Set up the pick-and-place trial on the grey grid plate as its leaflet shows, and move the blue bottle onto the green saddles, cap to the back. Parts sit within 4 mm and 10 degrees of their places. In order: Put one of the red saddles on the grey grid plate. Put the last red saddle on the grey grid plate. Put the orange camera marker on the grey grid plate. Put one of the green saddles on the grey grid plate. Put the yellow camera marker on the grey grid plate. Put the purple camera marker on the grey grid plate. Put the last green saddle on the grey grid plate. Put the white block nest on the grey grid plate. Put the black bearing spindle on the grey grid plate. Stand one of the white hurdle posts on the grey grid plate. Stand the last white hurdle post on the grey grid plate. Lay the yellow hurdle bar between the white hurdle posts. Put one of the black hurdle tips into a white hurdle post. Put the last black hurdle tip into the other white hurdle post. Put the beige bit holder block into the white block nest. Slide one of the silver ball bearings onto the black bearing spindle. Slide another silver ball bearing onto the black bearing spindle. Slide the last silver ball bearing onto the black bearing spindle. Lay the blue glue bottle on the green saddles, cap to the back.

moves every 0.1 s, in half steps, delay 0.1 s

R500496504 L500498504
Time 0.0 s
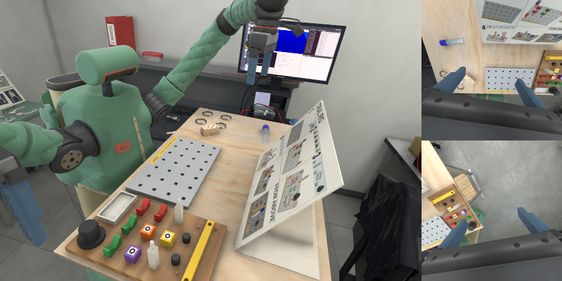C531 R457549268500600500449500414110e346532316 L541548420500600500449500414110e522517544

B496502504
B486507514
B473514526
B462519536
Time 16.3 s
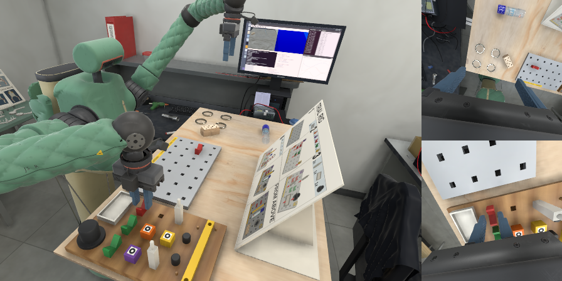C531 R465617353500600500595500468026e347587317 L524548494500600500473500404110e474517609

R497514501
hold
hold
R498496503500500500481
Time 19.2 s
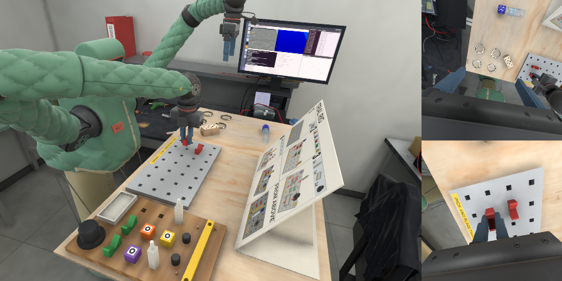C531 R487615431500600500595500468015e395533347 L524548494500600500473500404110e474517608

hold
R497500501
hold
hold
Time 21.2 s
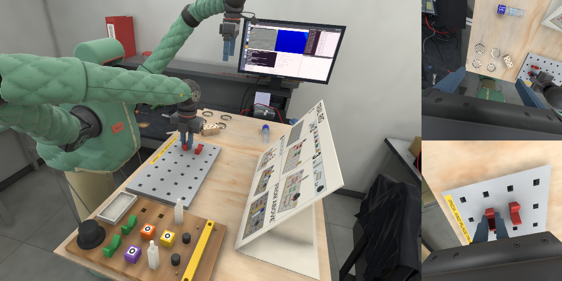C531 R487621430500600500595500468015e397534347 L524548494500600500473500404110e474517608

hold
hold
R497498501500500500511
hold
hold
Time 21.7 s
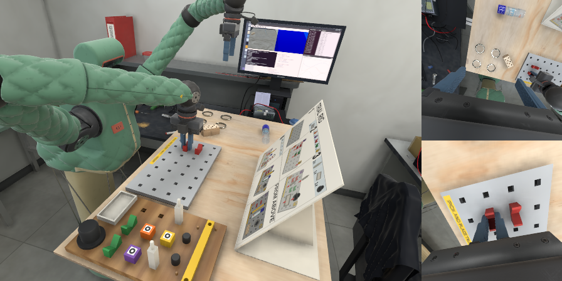C531 R487621430500600500595500468015e397535347 L524548494500600500473500404110e474517608

R499498502
hold
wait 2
R499490502
R499474502e506504499
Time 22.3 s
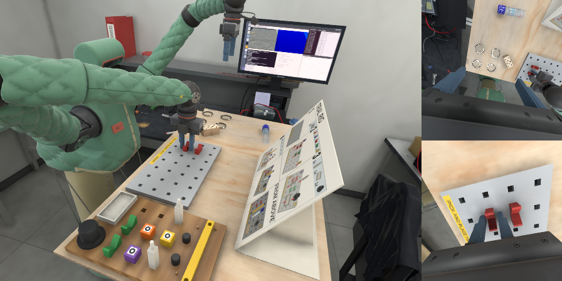C531 R487621430500600500595500468026e397535347 L524548494500600500473500404110e474517608

R496454502
R494450480
R488464440
R484480409500500500510
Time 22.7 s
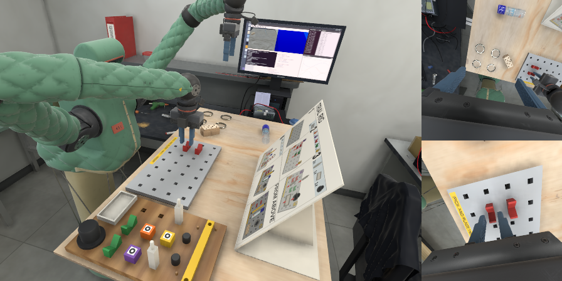C531 R487614428500600500595500468026e394534346 L524548494500600500473500404110e474517608

R482490397
R482494394e449558449
R482494397e452560453
R482494397
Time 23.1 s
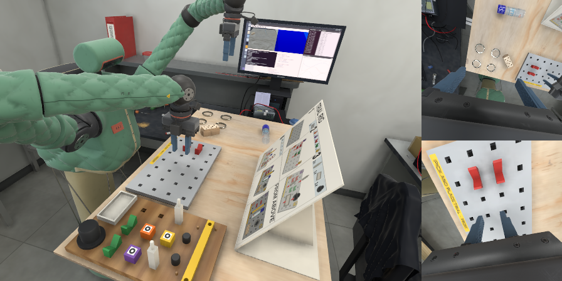C531 R483611407500600501595500468036e380545335 L524548494500600500473500404110e474517608

R482494397
R482492397
R483494399
R482494397e465556473
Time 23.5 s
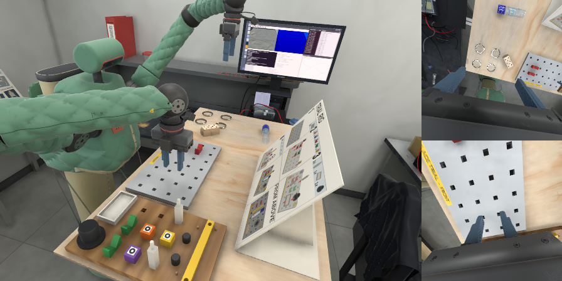C531 R480610384500600501595500468036e367558327 L524548494500600500473500404110e474517608

R484494395e468558475
R482494397
R484494395
R484494398
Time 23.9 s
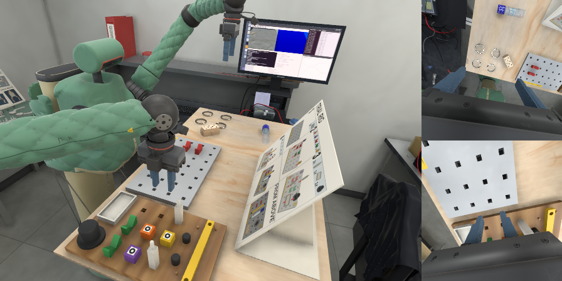C531 R477610361500600501595500468036e358571321 L524548494500600500473500404110e474517608

R483498399
R486504413
R488514436
R494518465
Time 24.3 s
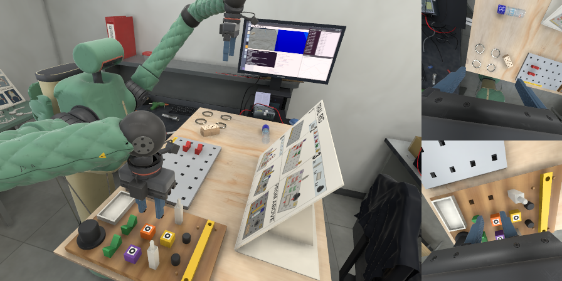C531 R473610339500600501595500468036e351580318 L524548494500600500473500404110e474517609

R497514486e506514494
hold
R498498503
hold
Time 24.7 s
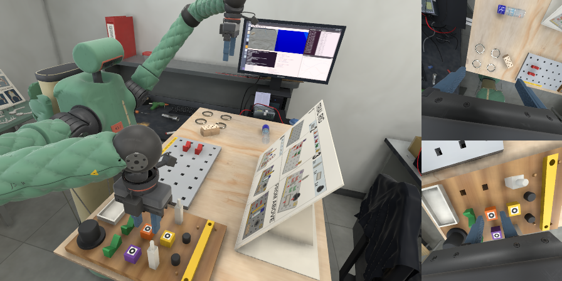C531 R473614334500600500595500468036e350584317 L524548494500600500473500404110e474517609

hold
hold
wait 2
R500496504
hold
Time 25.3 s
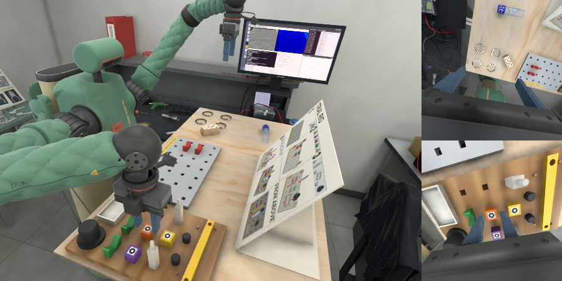C531 R473614334500600500595500468036e350584317 L524548494500600500473500404110e474517609

hold
R498496503
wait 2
R498500503
R496506502
R496520502
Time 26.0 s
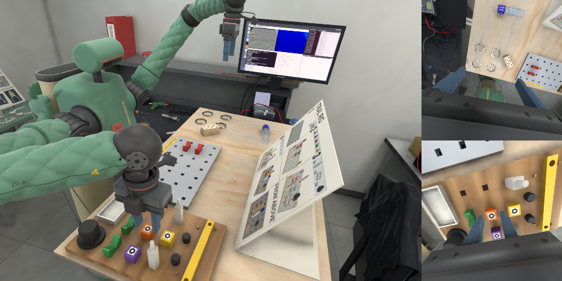C531 R473614335500600500595500468036e350585317 L524548494500600500473500404110e474517609

R496528502
R496524502
R498512503
hold
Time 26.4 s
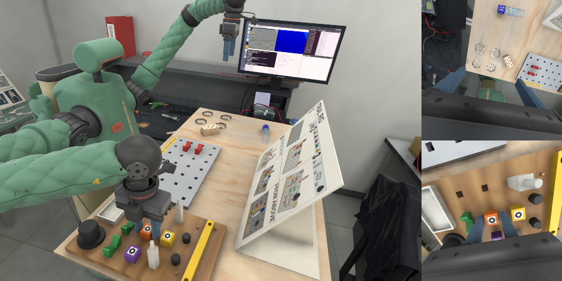C531 R472620334500600500595500468036e349587316 L524548494500600500473500404110e474517609

hold
R498496503500500500478
hold
hold
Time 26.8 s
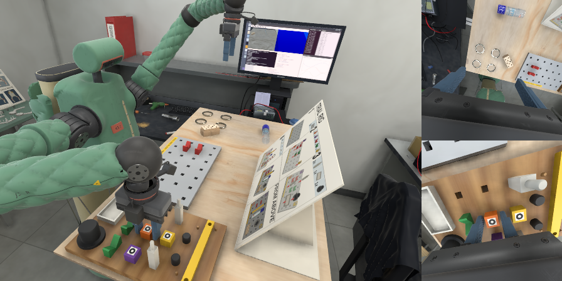C531 R472620335500600500595500468036e349587316 L524548494500600500473500404110e474517609

hold
hold
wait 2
R498492503
R498484503
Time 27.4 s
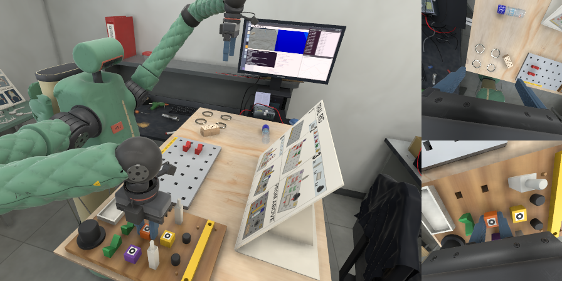C531 R472620335500600500595500468025e349587316 L524548494500600500473500404110e474517609

R498464503
R498450511
R500452545
R503466582
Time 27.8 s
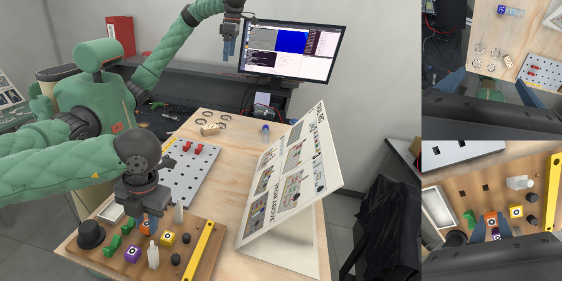C531 R472614335500600500595500468025e350584317 L524548494500600500473500404110e474517609

R505480605e529456511
R506490610
R505498612
R505498612
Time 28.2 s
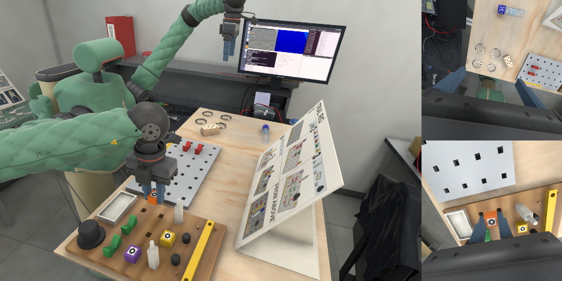C531 R474610358500600499595500468025e356572321 L524548494500600500473500404110e474517609

R503500611e543450518
R505500612
R506500615
R506498615
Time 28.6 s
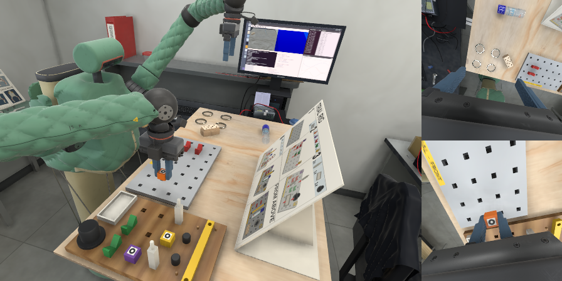C531 R475611382500600499595500468025e364559326 L524548494500600500473500404110e474517608

R504500614e560442533
R505500612e563446535
R505500612e566442542
R504500609e568440545
